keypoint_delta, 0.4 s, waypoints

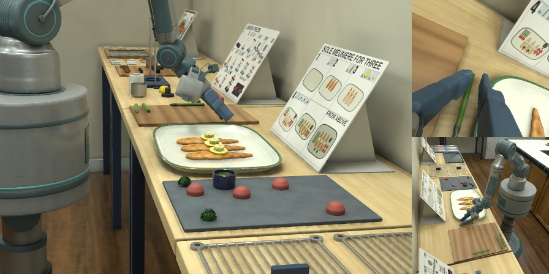R 76 389 1808, 68 73 1, 20 -18 -96, 16. Base. Camera 430, 1 25 97, 100 -3 0

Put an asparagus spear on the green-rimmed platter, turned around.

R475525490539449521539451521 B500500500
